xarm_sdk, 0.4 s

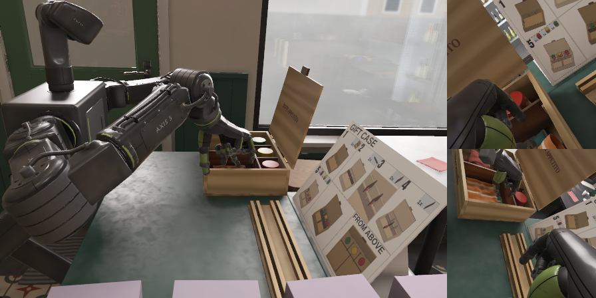R 417 -208 1020, -1 0 -100, 65 76 0, 32, tips 15 14 124, 15 79 125, 6 43 74, -10 40 66, -22 39 60. L 530 70 900, 24 -10 -96, -97 5 -25, 14, tips 15 -26 125, 15 -67 126, 6 -43 74, -10 -40 66, -21 -39 60. Base. Camera 368 -901 1347, 9 92 -38, 100 -8 4
right.set_servo_cartesian([417.0, -208.4, 1020.3, -179.8, -0.4, 139.5])
right.set_gripper_position(281)
right.move_thumb(14.7, 14.4, 124.2)
right.move_index(15.2, 79.0, 125.1)
right.move_middle(6.5, 43.3, 74.1)
right.move_ring(-9.7, 39.9, 66.1)
right.move_little(-21.5, 38.9, 59.7)
left.set_servo_cartesian([529.6, 70.0, 899.5, -165.4, -4.7, -94.3])
left.set_gripper_position(128)
left.move_thumb(14.9, -25.8, 124.7)
left.move_index(15.0, -67.1, 125.7)
left.move_middle(6.4, -43.4, 74.2)
left.move_ring(-9.8, -39.9, 66.0)
left.move_little(-21.3, -39.1, 59.5)
base.move(0.0, 0.0, 0.0)

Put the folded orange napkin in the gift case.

right.set_gripper_position(283)
right.move_thumb(14.8, 13.9, 124.0)
right.move_middle(5.7, 43.5, 73.4)
right.move_ring(-9.8, 40.0, 65.3)
right.move_little(-21.3, 38.9, 59.5)
left.set_servo_cartesian([536.7, 63.7, 858.9, -165.1, -4.7, -91.3])
left.set_gripper_position(131)
left.move_thumb(15.0, -26.4, 124.3)
left.move_index(15.1, -67.0, 125.4)
left.move_middle(6.3, -43.2, 74.1)
left.move_ring(-9.9, -39.9, 65.6)
left.move_little(-21.0, -39.1, 59.5)
